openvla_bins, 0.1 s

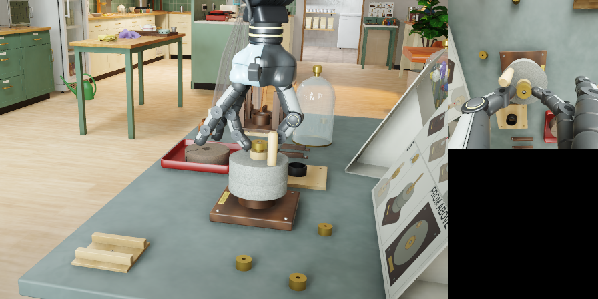R 67 -17 908, -2 96 29, -95 -11 28, 28, tips 0 -26 175, 30 107 171, 0 26 178, -30 94 176. Camera 1190, 2 -95 -30

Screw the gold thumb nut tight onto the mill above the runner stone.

128 128 128 129 98 119 63 128 126 128 128 133 124 128 130 128 128 135 124
